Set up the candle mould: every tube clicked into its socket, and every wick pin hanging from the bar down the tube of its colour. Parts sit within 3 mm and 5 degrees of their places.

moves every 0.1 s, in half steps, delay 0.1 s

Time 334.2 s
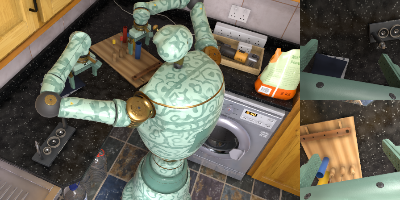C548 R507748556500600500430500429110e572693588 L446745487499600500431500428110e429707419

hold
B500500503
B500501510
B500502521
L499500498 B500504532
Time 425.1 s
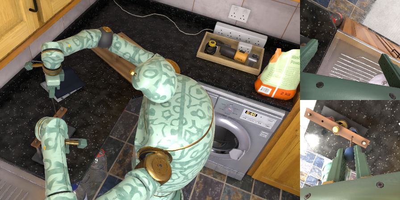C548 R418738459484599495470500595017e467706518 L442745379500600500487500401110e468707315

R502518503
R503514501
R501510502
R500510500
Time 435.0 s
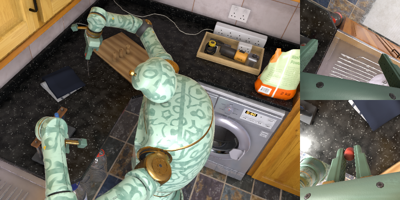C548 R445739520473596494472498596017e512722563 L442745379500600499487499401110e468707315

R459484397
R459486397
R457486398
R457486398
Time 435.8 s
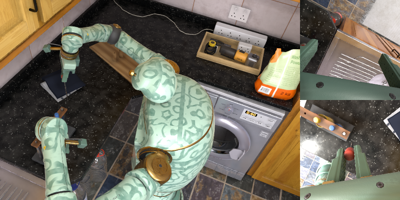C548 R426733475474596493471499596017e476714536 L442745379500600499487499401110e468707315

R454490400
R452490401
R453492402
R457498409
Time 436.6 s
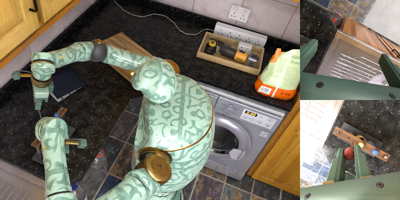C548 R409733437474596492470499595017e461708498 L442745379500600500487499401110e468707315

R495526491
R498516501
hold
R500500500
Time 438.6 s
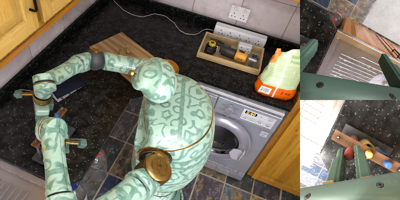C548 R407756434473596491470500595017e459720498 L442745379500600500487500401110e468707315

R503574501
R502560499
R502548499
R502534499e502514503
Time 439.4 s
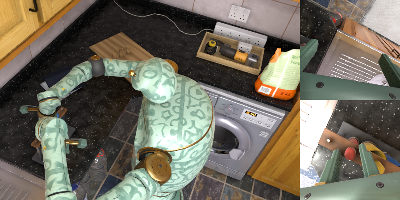C548 R407775434473596491470500595033e460733500 L442745379500600500487500401110e468707315

hold
hold
R503466501500500500503
R509432504500500500538
R528418512
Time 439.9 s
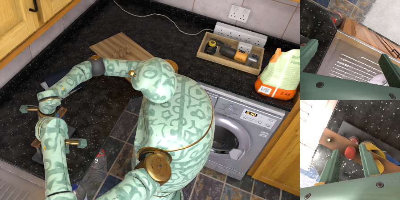C548 R408770434473596491470500595050e459728501 L442745379500600500487500401110e468707315

R549424521499500498529
R555436524
R552448523502500499516
R546460520502500499500
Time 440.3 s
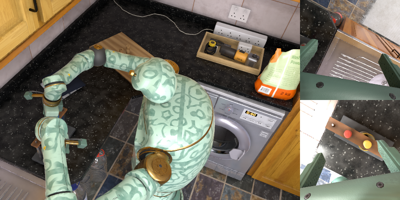C548 R416756438473596491470501595095e461721507 L442745379500600500487500401110e468707315

R536470514
R521484509
hold
hold
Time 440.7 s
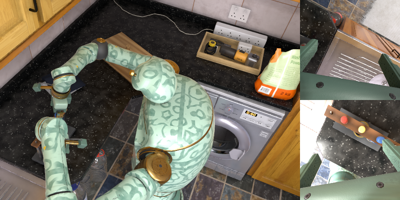C548 R423750441473596491470500595110e463717511 L442745379500600500487500401110e468707315

hold
hold
R502498499
hold
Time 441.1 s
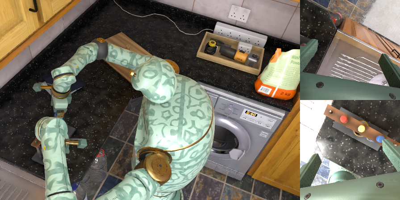C548 R424750441473596491470500595110e463717511 L442745379500600500487500401110e468707315

hold
hold
hold
hold
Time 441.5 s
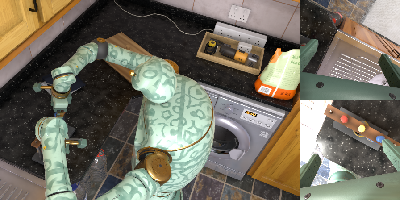C548 R424750441473596491470500595110e463717511 L442745379500600500487500401110e468707315

hold
hold
hold
hold
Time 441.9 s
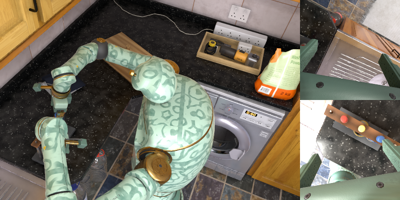C548 R424750441473596491470500595110e463717511 L442745379500600500487500401110e468707315

done
